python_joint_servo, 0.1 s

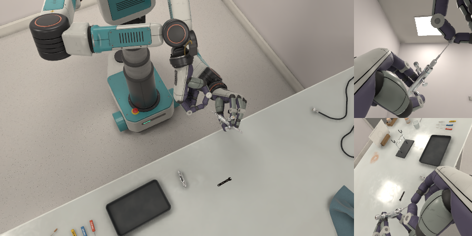R joints 115 22 -98 94 -114 80 -5, 653 1 1134, 64 53 -55, 29 -83 -47, 0, tips 18 39 104, 20 53 103, 7 33 70, -8 29 65, -17 31 57. L joints 31 -6 -10 93 -41 -9 75, 710 52 1081, 89 -44 -12, -34 -46 -82, 21, tips 15 -29 122, 24 -65 122, 6 -66 123, -8 -29 64, -17 -31 56. Torso joints 369. Camera 1019 -265 1928, -42 20 -89, 45 89 -1
right.servo_j([2.012, 0.392, -1.718, 1.643, -1.990, 1.389, -0.089])
right.gripper.move(0.000)
right.move_thumb(0.018, 0.039, 0.104)
right.move_index(0.020, 0.053, 0.103)
right.move_middle(0.007, 0.033, 0.070)
right.move_ring(-0.008, 0.029, 0.065)
right.move_little(-0.017, 0.031, 0.057)
left.servo_j([0.549, -0.104, -0.172, 1.619, -0.721, -0.154, 1.312])
left.gripper.move(0.021)
left.move_thumb(0.015, -0.029, 0.122)
left.move_index(0.024, -0.065, 0.122)
left.move_middle(0.006, -0.066, 0.123)
left.move_ring(-0.008, -0.029, 0.064)
left.move_little(-0.017, -0.031, 0.056)
torso.move(0.369)

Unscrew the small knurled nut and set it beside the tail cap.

right.servo_j([2.017, 0.402, -1.716, 1.658, -1.987, 1.395, -0.086])
right.move_thumb(0.019, 0.051, 0.095)
right.move_index(0.022, 0.045, 0.097)
right.move_middle(0.007, 0.033, 0.069)
right.move_ring(-0.008, 0.029, 0.063)
right.move_little(-0.016, 0.031, 0.058)
left.servo_j([0.548, -0.104, -0.173, 1.620, -0.720, -0.155, 1.312])
left.gripper.move(0.006)
left.move_thumb(0.018, -0.053, 0.113)
left.move_index(0.022, -0.054, 0.120)
left.move_middle(0.006, -0.055, 0.119)
left.move_ring(-0.008, -0.029, 0.063)
left.move_little(-0.016, -0.031, 0.057)
